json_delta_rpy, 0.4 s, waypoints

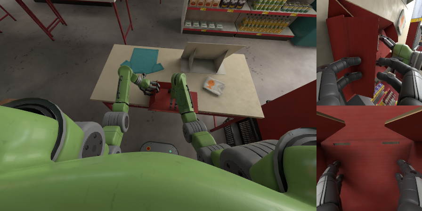R 509 -67 15, 0 0 -100, -100 -1 0, 126, tips 18 -74 147, 18 74 146, -18 74 146, -18 -74 147. L 511 75 104, 1 -70 -71, 0 -71 70, 35, tips 18 26 130, 18 -25 130, -18 -24 130, -18 25 130. Base. Camera 91 8 773, 42 5 -91, 11 -99 0

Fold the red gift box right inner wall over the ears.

{"right": {"position": {"x": -4.8, "y": -1.0, "z": -11.6}, "rotation": {"roll": -0.1, "pitch": 0.3, "yaw": 0.0}, "thumb": {"thumb_x": 0.0, "thumb_y": 2.0, "thumb_z": 0.0}, "index": {"index_x": 0.0, "index_y": -1.1, "index_z": 1.1}, "middle": {"middle_x": 0.0, "middle_y": -5.4, "middle_z": 2.4}, "ring": {"ring_x": 0.0, "ring_y": 5.8, "ring_z": 2.2}}, "left": {"position": {"x": 0.0, "y": 3.1, "z": -1.1}, "rotation": {"roll": -8.2, "pitch": 0.1, "yaw": 0.0}, "thumb": {"thumb_x": 0.0, "thumb_y": 0.1, "thumb_z": 0.0}, "index": {"index_x": 0.0, "index_y": 1.4, "index_z": 0.1}, "middle": {"middle_x": 0.0, "middle_y": -1.8, "middle_z": 0.2}, "ring": {"ring_x": 0.0, "ring_y": 0.1, "ring_z": -0.1}}, "base": {"forward": 0.1, "left": 0.0, "turn_left": 0.0}}
